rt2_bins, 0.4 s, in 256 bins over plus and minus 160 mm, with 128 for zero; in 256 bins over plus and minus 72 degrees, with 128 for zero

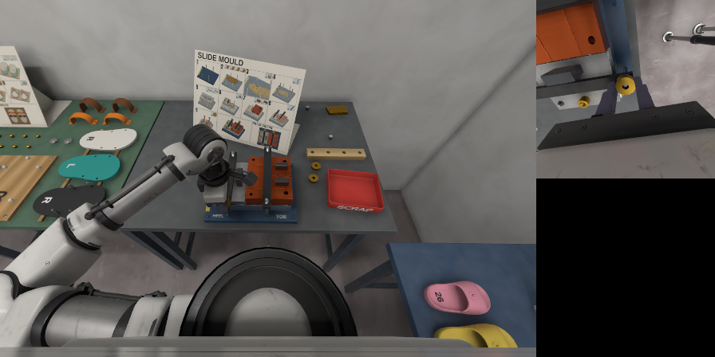R 538 122 85, 0 0 -100, -100 -5 0, 31. Base. Head 0 54. Camera 243 0 608, 58 0 -81, 0 -100 0

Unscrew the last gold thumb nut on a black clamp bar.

0 128 128 128 128 128 161 159 128 128 128 128 128
